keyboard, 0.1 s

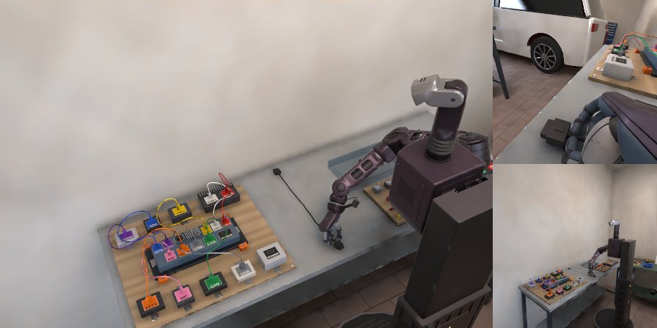R 244 1306 1048, 26 83 -49, -88 -1 -47, 0, tips 15 30 90, 17 45 92, 6 37 54, -8 34 49, -17 34 44. Base. Camera 1311, -4 65 75, 100 6 0

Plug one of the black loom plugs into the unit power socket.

> a1 r17 w2 i1 q1 j1
